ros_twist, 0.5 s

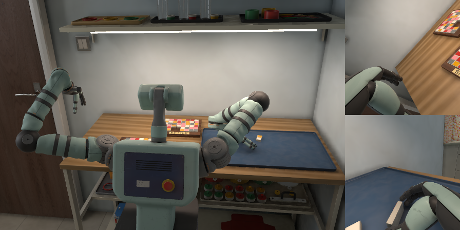R 464 -394 867, 34 -72 -60, -91 -43 0, 55, tips 12 6 105, 18 74 105, 3 73 105. L 334 419 1092, 0 0 -100, -100 0 0, 81, tips 13 10 103, 18 -89 104, 3 -90 105. Base. Camera -914 -233 1643, 90 15 -41, 15 -99 -3

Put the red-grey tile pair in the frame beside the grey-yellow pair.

right_twist: {linear: {x: -0.001, y: 0.005, z: 0.045}, angular: {x: 0.13, y: 0.38, z: 0.57}}
right_gripper: {position: 0.056}
right_thumb: {thumb_x: 0.000, thumb_y: 0.000, thumb_z: 0.000}
right_index: {index_x: 0.000, index_y: 0.000, index_z: 0.000}
right_middle: {middle_x: 0.000, middle_y: 0.000, middle_z: 0.000}
left_twist: {linear: {x: 0.000, y: 0.000, z: 0.000}, angular: {x: 0.00, y: 0.00, z: 0.00}}
left_gripper: {position: 0.081}
left_thumb: {thumb_x: 0.000, thumb_y: 0.000, thumb_z: 0.000}
left_index: {index_x: 0.000, index_y: 0.000, index_z: 0.000}
left_middle: {middle_x: 0.000, middle_y: 0.000, middle_z: 0.000}
cmd_vel: {linear: {x: 0.000, y: 0.000}, angular: {z: 0.000}}
